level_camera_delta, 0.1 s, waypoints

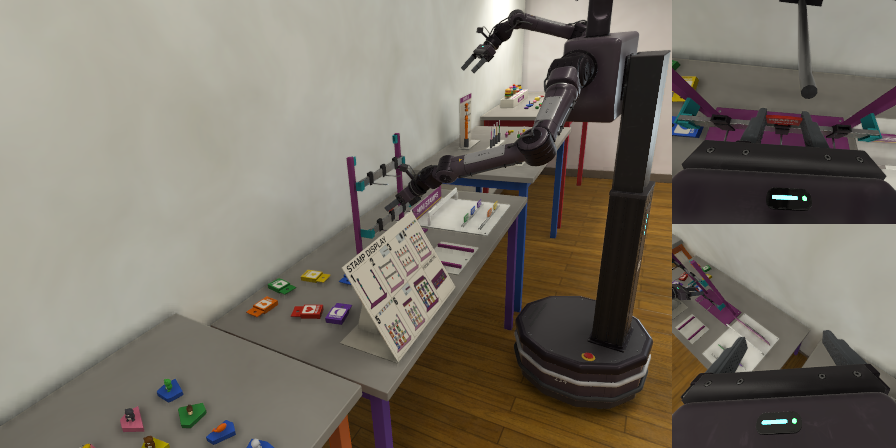R 598 219 2195, -74 66 -7, -13 -4 99, 110. L 143 622 1596, -66 60 45, 56 0 83, 48. Base. Camera 800, -4 39 92, 99 11 0

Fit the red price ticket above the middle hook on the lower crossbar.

R500500500500500500500 L500502500501500501499 B500500500
